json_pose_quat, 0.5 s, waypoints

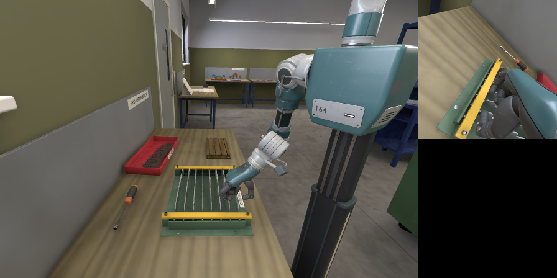R 325 -106 118, 0 -1 -100, 92 -40 0, 21, tips 16 21 106, 17 72 108, 6 44 74, -10 40 66, -21 39 60. Base. Camera 676 290 553, -48 -79 -38, -86 51 2
{"arm": {"position": [0.325, -0.106, 0.118], "rotation": [0.005, 0.836, 0.549, -0.005], "gripper": 0.021, "thumb": [0.016, 0.021, 0.106], "index": [0.017, 0.072, 0.108], "middle": [0.006, 0.044, 0.074], "ring": [-0.010, 0.040, 0.066], "little": [-0.021, 0.039, 0.060]}, "base": [0.000, 0.000, 0.000]}

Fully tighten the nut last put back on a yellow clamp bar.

{"arm": {"position": [0.441, -0.123, 0.175], "rotation": [0.005, 0.702, 0.712, -0.007]}}
